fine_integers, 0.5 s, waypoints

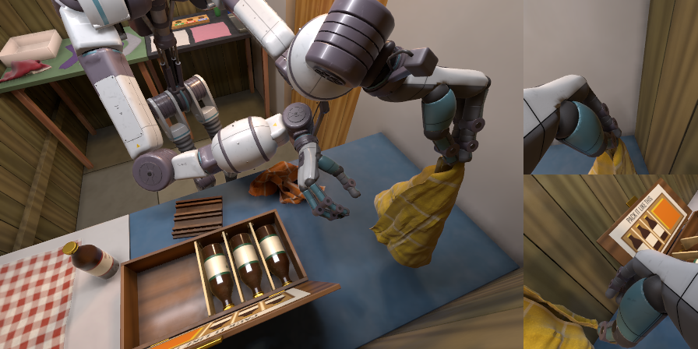R 808 -57 220, 94 10 -34, 10 -99 0, 42, tips 21 26 153, 30 89 155, 5 89 154. L 919 4 422, 56 -1 -83, -29 -94 -18, 0, tips 20 -49 153, 31 -58 154, 6 -63 154. Base. Camera 898 -389 717, -47 40 -79, 70 71 -6
80809,-5721,21998,-25144,-1274,-17702,4220,2145,2644,15296,3011,8894,15482,547,8914,15438,91935,359,42218,-28715,5178,-8889,0,1996,-4926,15324,3092,-5834,15354,628,-6321,15439,0,0,0

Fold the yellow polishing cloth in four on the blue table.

82249,-5123,21334,-25143,-1274,-17702,3689,2144,3044,15296,3011,8394,15482,547,8514,15438,91960,370,42268,-28725,5233,-8798,7,2470,-7947,14022,2878,-4098,14523,686,-5317,14916,-46,40,-4
